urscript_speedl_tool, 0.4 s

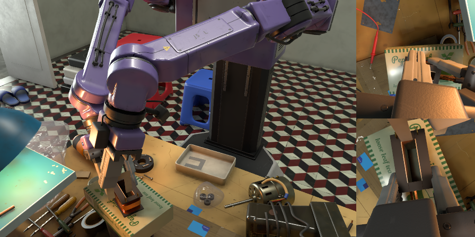R -123 477 485, 30 82 -49, -86 0 -51, 43. L -129 405 424, -28 95 -17, -51 0 86, 0. Camera 649, 0 54 84, 100 0 0

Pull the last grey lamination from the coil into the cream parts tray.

speedl(in_tool([0.000, 0.000, 0.000, 0.00, 0.00, 0.00]), a=5) # right
rq_move(165) # right
speedl(in_tool([0.008, -0.001, -0.026, 0.00, 0.00, 0.00]), a=5) # left
rq_move(255) # left
